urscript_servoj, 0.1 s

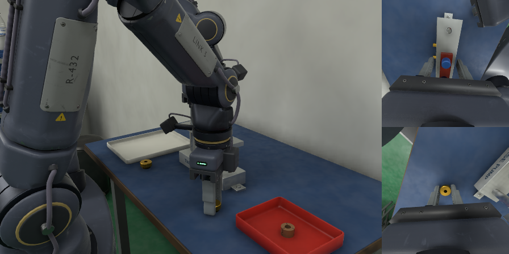R joints -18 19 -1 121 -25 49 -104, 357 -142 15, 0 1 -100, 66 75 0, 27. L joints -57 34 -31 93 0 66 -48, 414 6 99, -1 0 -100, -98 -22 1, 56. Torso joints 380. Base. Camera 130 -674 367, 31 89 -33, 94 -34 -3
servoj([-0.3216, 0.3261, -0.0227, 2.1171, -0.4355, 0.8508, -1.8073]) # right
rq_move(193) # right
servoj([-0.9902, 0.5979, -0.5375, 1.6304, -0.0063, 1.1586, -0.8400]) # left
rq_move(125) # left
set_torso([0.380])
set_base([0.000, 0.000, 0.0000])

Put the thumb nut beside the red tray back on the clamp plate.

rq_move(218) # right
servoj([-0.9941, 0.5870, -0.5379, 1.6123, -0.0112, 1.1874, -0.8369]) # left
